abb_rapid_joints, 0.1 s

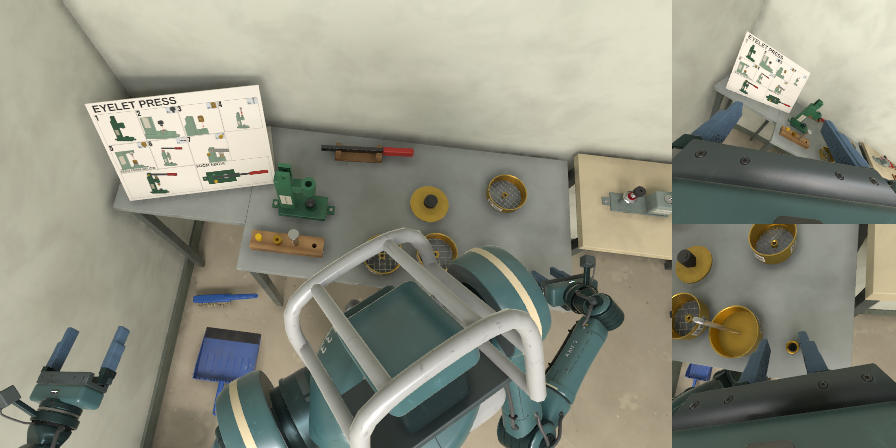R joints -53 -10 75 119 -104 69 -53, 29 -506 897, 55 -16 -82, -30 -95 -2, 40. L joints -16 36 63 121 -74 86 -16, 336 419 1178, 77 -57 -30, -46 -81 36, 110. Torso joints 492. Base. Camera 77 81 1999, 28 -16 -95, -48 -88 1
T_ROB_R: MoveAbsJ [-52.9,-10.4,74.6,119.3,-104.1,69.0,-53.5], vmax, fine, tool0;
T_ROB_R: g_MoveTo 40.4;
T_ROB_L: MoveAbsJ [-15.8,35.5,63.3,121.3,-74.3,86.2,-16.0], vmax, fine, tool0;
T_ROB_L: g_MoveTo 110.0;
Set_torso [491.5];
Set_base [0.0,0.0,0.0];

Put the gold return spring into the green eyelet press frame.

T_ROB_R: MoveAbsJ [-53.0,-10.2,72.1,116.1,-104.7,65.4,-55.5], vmax, fine, tool0;
Set_base [-0.1,0.2,0.0];
